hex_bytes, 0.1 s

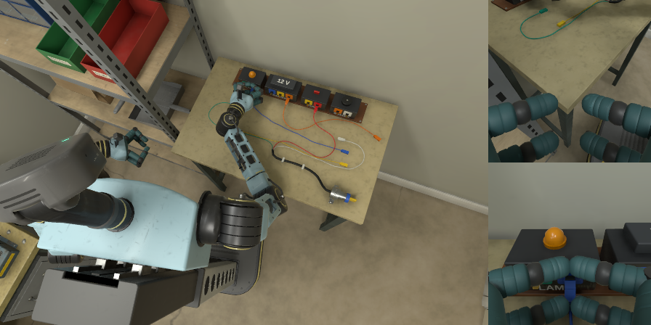R -87 932 608, 37 33 87, 92 0 -39, 0, tips 19 -7 108, 19 7 109, -19 8 106, -19 -8 107. L -451 890 362, 78 57 24, 30 0 -95, 17, tips 19 17 109, 19 -17 109, -19 -17 109, -19 17 109. Base. Camera 983, -12 94 31, 99 13 0

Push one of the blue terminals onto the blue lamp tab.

7F28017D8800800800FFF800800800800800800800800800800800800800800800800800800D84800800800800800800800800800800800800800800800
